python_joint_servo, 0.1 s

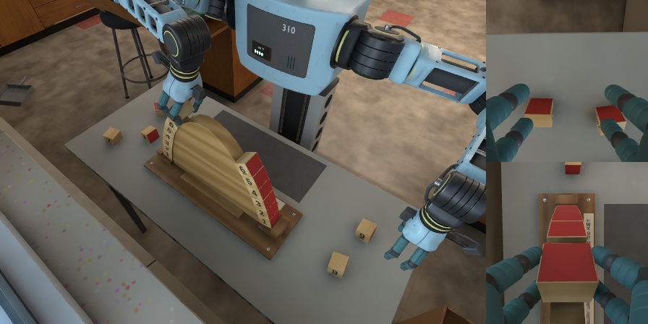R joints 117 23 -102 106 -69 101 79, 391 -94 1045, 0 -31 -95, -100 0 0, 40, tips 18 -28 131, 19 28 131, -19 28 131, -19 -28 131. L joints 107 113 -112 117 -99 87 4, 302 498 890, 0 0 -100, 100 -2 0, 67, tips 18 42 131, 19 -42 131, -19 -42 131, -19 41 131. Torso joints 676. Base. Camera 715 360 1520, -48 -38 -79, -61 79 -1
right.servo_j([2.047, 0.407, -1.772, 1.857, -1.211, 1.763, 1.380])
right.gripper.move(0.040)
right.move_thumb(0.018, -0.028, 0.131)
right.move_index(0.019, 0.028, 0.131)
right.move_middle(-0.019, 0.028, 0.131)
right.move_ring(-0.019, -0.028, 0.131)
left.servo_j([1.862, 1.965, -1.953, 2.040, -1.723, 1.521, 0.077])
left.gripper.move(0.067)
left.move_thumb(0.018, 0.042, 0.131)
left.move_index(0.019, -0.042, 0.131)
left.move_middle(-0.019, -0.042, 0.131)
left.move_ring(-0.019, 0.041, 0.131)
torso.move(0.676)
base.move(0.000, 0.000, 0.000)

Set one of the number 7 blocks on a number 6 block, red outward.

right.servo_j([2.031, 0.413, -1.786, 1.874, -1.230, 1.745, 1.388])
right.gripper.move(0.025)
right.move_thumb(0.018, -0.020, 0.129)
right.move_index(0.019, 0.015, 0.128)
right.move_middle(-0.019, 0.015, 0.128)
right.move_ring(-0.019, -0.015, 0.128)
left.move_ring(-0.019, 0.042, 0.131)
